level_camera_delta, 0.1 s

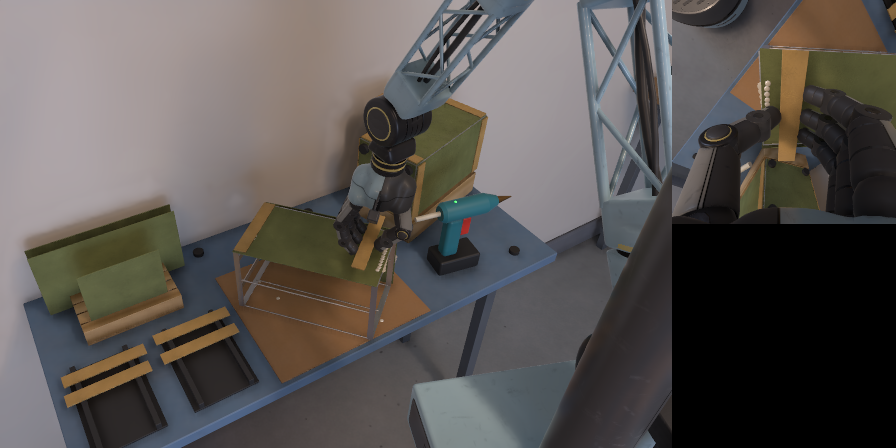R 90 776 856, -7 100 5, -95 -8 30, 22, tips 0 -16 175, 30 29 178, 0 30 178, -30 30 178. Base. Camera 986, 2 65 76, 100 -3 0

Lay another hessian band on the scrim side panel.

R505505504499499505485t500507497i500496499m500496499r500495499 B500500500
